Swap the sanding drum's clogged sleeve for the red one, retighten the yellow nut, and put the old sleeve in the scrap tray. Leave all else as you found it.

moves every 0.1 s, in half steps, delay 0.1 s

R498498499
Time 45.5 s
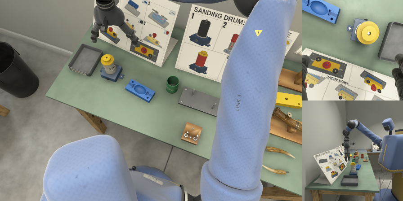C566 R455672399500600500402500522152t500408677i515590678m485590678e547565340

R498494499
R498486499e498490504
R497472497e498476504
R497460497e498464504
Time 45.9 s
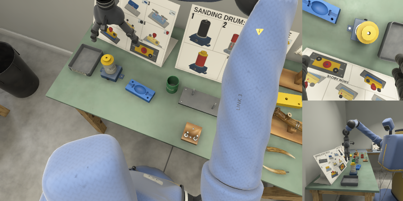C566 R456670399500600500402500522152t500408677i515590678m485590678e547565339

R497452497e497460501
R498444499e496456498
R498448499e497458501
R498452499e498460504
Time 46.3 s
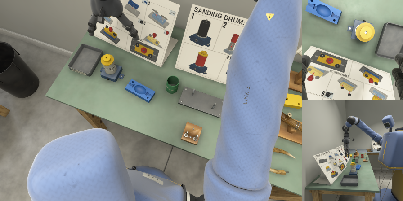C566 R455659399500600500402500522152t500408677i515590678m485590678e547553339

R498456499e498460505
R496456498e498460504
R497456497e498460504
R497452497e497460503
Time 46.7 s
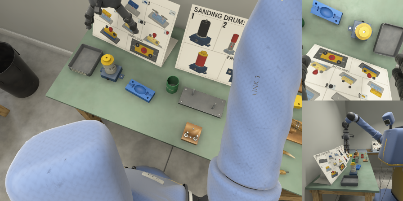C566 R455650399500600500402500522152t500408677i515590678m485590678e547544339

R498454499e498460504
R498454499e498458504
R498454499e498458504
R497454497e498460504
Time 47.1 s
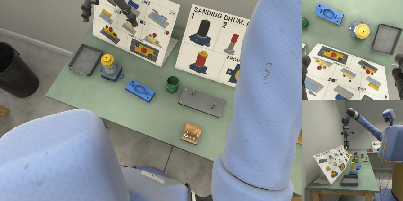C566 R455642399500600500402500522152t500408677i515590678m485590678e547537339

R497454497e498460504
R497462497e498462505
R498472499e499470508
hold
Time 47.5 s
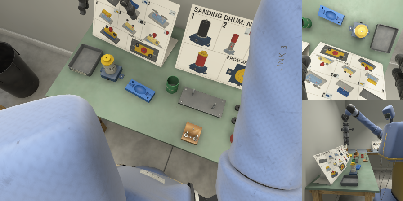C566 R455633399500600500402500522152t500408677i515590678m485590678e547527339

hold
hold
R496494498
hold
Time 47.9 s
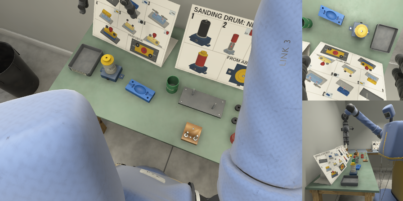C566 R456633399500600500402500522152t500408677i515590678m485590678e547526340

hold
B495503500
B485510500
B473518500
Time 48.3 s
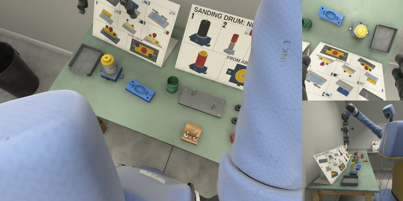C566 R455633398500600500402500522152t500408677i515590678m485590678e547525339

B462525500
B454530500
B450533500
B449533500
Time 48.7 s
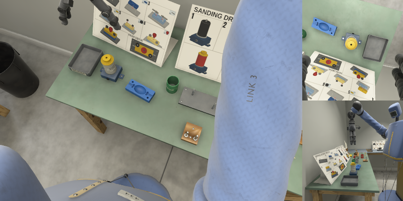C566 R440632383500600500402500522152t500408677i515590678m485590678e534525327

B452531500
B458527500
B467521500
B478514500
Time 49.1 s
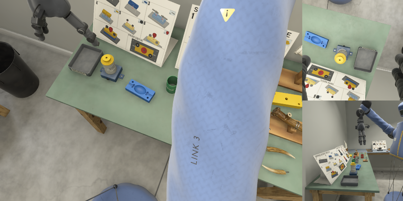C566 R424632368501600500402501522152t500408677i515590678m485590678e518526311

hold
hold
hold
hold
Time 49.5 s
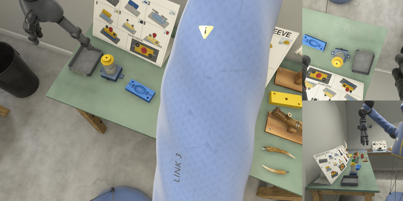C566 R421633366500600500402500522152t500408677i515590678m485590678e513526306

hold
hold
hold
hold
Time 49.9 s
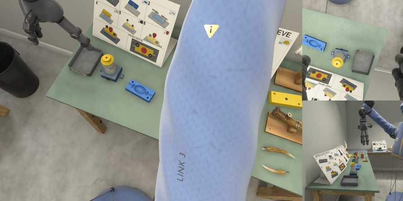C566 R421632365500600500402500522152t500408677i515590678m485590678e513525306

hold
hold
R498500499500502500500t500501500i500499500m500499500
R508510508500510500500t500509500i500491500m500491500
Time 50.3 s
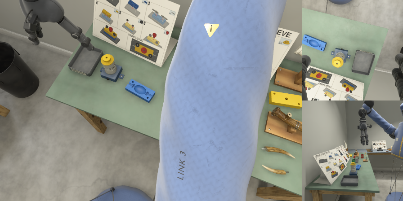C566 R421633365500600500402500522152t500408677i515590678m485590678e513526306

R518524519500520500500t500512500i500488500m500488500
R529540533500532500500t500511499i500489499m500489499e515528520
R537552540500542500500t500508499i500490499m500490499e511522514
R541558545500548500500t500507500i500489500m500489500e515530520
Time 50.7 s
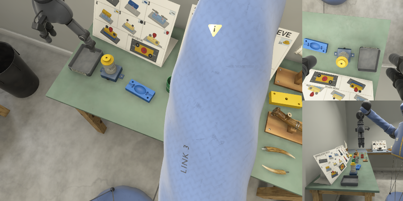C566 R426639370500600500408500539133t500421677i515577678m485577678e515529308

R541560545500550500500t500506500i500488500m500488500e522546529
R540562544502550501500t500506500i500488500m500488500
R539568541503550499500t500507500i500488500m500488500
R536572538501548498500t500508500i500488500m500488500
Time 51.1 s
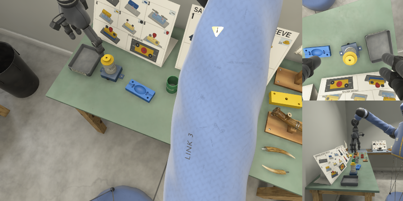C566 R436654381500600500431500572108t500430677i515561678m485561678e521541315

R531572533501548498500t500508500i500488500m500488500e519564532
R525572528502546501500t500509500i500488500m500488500e517562530
R520570520502544501500t500509500i500488500m500488500e516560527
R512558512503534499500t500510500i500488500m500488500
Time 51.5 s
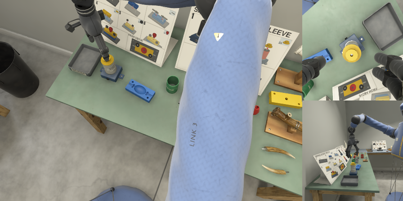C566 R442668387500600499456501590086t500439677i515548678m485548678e524550320

R505542504501524498500t500510500i500489500m500489500
R498518499500512500500t500510500i500495500m500495500
R496504498t500512500i500496500m500496500
R498496499t500512500
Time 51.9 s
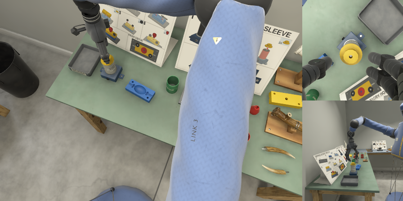C566 R443676388500600499470501595064t500451677i515538678m485538678e526558323

Rt500502500i500497500m500497500
Rt500509498i500491498m500491498
Rt500502500i500499500m500499500
Rt500510498i500495499m500495499
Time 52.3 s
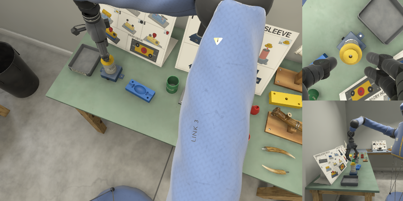C566 R443676388500600500470500595048t500461676i515532677m485532677e526558323

R495496498t500501501i500504501m500504501
hold
hold
Rt500499500
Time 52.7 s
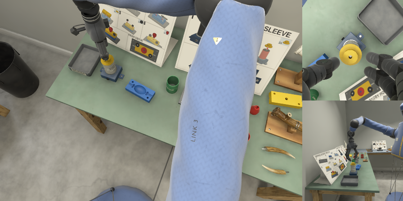C566 R443676388500600500470500595049t500464677i515535678m485535678e526558323

hold
R500506496500510500500t500502500i500498500m500498500
R502520490501528498500t500508499i500494499m500494499
R501532487501540498500t500502500i500498500m500498500
R500534491500540500500t500508498i500493499m500493499e510536513
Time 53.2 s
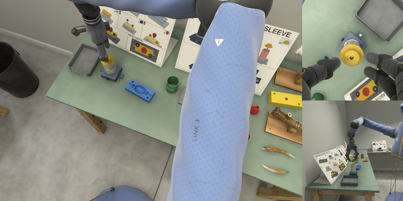C566 R444679387500600500482500598042t500468676i515532678m485532678e527560324

R498532495500528500500t500505500i500494500m500494500e504530511
R498526499502514501500t500511500i500489500m500489500e500524509
R496518498t500502500i500498500m500498500
R499506497t500511497i500492498m500492498
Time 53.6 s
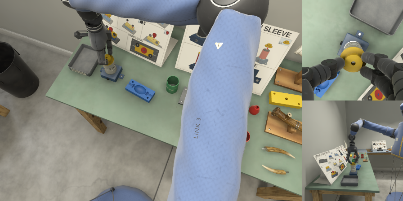C566 R444686387500600500500500600026t500475676i515524678m485524678e529566326

Rt500518492i500487495m500487495
R498500499t500521491i500484494m500484494
Rt500521492i500484495m500483495
R497498501501492498500
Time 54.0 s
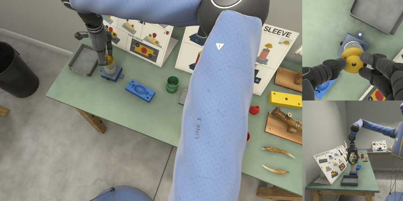C566 R444686386500600500499500600022t500477675i515522677m485522677e529567326

R497498501501480498500
R498498499500462500500
R498498499500446500500
R500498500500426500500e485476494
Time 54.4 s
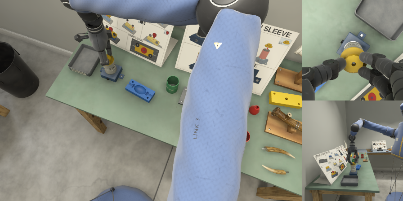C566 R444686386500600500481500598022t500477675i515521677m485522677e528565326

R498498499500406500500
R498498499502396501500e478464490
R498500499502392501500
R498498499502392501500e473462488
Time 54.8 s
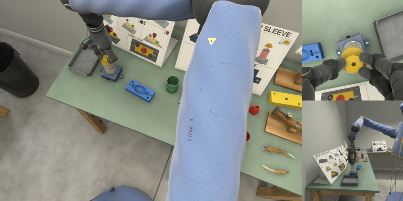C566 R444686387500600500424500565022t500477675i515521677m485522677e525559324

R497498501500392500500
R496498500500392500500e466464487
R496498500502392501500
R496500498502394501500e466466487
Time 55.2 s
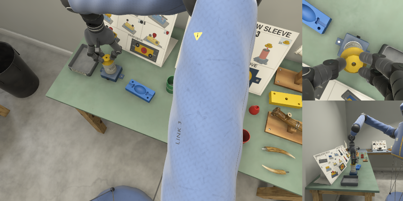C566 R444686387500600500400500492022t500477675i515521677m485522677e519550321

R496498498502394501500
R496498498500394500500e458466486
R495500498500392500500
R495498498500392500500e453468483
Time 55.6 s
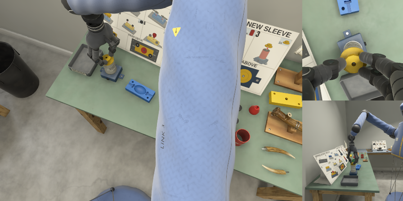C566 R444686387500600500434500425022t500477675i515521677m485522677e512542317

R495498498502392501500
R495498496502394501500e451472483
R495500496500394500500
R495500496500392500500e446478483
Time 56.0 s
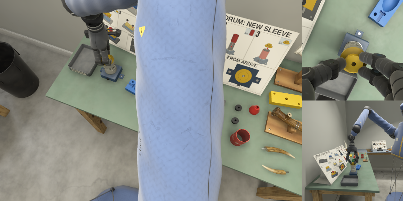C566 R444686388500600500505500400022t500477675i515521677m485522677e502534313

R495500496500392500500
R498500495500396500500
R498498495500398500500e468492493
R498500495500402500500e488502501
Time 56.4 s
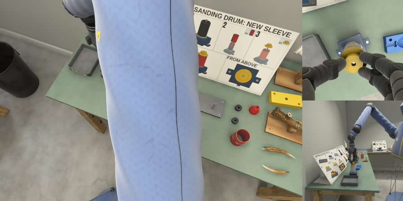C566 R443686387500600500574499432022t500477675i515521677m485522677e491529309

R498500495499404502500e498506504
R500500496499404502500e500506504
R500500496500404500500e502506505
R500500496500402500500e501508507
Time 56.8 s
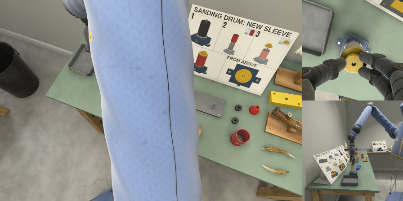C566 R443686387500600500600500497022t500477675i515521677m485522677e489528308

R500500496500404500500e502508505
R500500496500404500500t500519493i500487496m500486495e502506505
R500500496500402500500t500509497i500494498m500493498e502506505
R500500496500404500500t500499500i500501500m500501500e502506505
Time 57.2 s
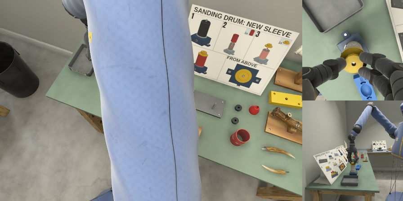C566 R443686387500600500572500569022t500477675i515521677m485522677e489527308

R502500496500424500500t500498500i500502500m500502500e502506505
R501500498500462500500t500497500i500502500m500503500
R498500499500490500500t500497500i500503500m500504500
Rt500495500i500505500m500506500
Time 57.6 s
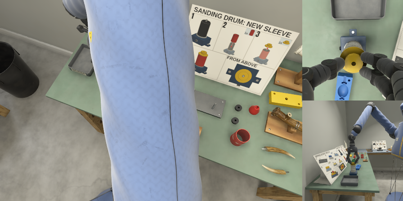C566 R444686387500600500544500590029t500473676i515524677m485525678e489527308

Rt500495500i500506500
Rt500497501i500504501
R499496497500524500500e523516512
R499496497500566500500
